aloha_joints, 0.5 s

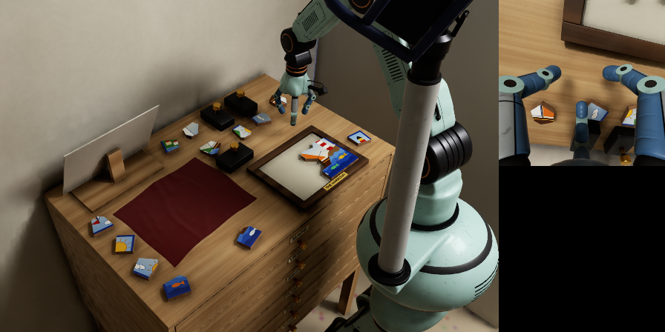R joints 11 30 107 1 40 -83, 467 -90 54, -1 0 -100, 32 95 0, 59, tips 0 -38 146, 32 19 146, -32 19 146. Torso joints 314. Base. Camera -338 895 1027, 52 -51 -69, -70 -71 0
[0.188, 0.518, 1.862, 0.024, 0.696, -1.455, 0.42, 0.000, -0.038, 0.146, 0.032, 0.019, 0.146, -0.032, 0.019, 0.146, 0.314, 0.000, 0.000, 0.000]

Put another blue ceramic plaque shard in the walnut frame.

[0.238, 0.762, 1.399, 0.018, 0.906, -1.779, 0.42, 0.000, -0.038, 0.147, 0.033, 0.019, 0.146, -0.033, 0.018, 0.146, 0.314, 0.000, 0.000, 0.000]
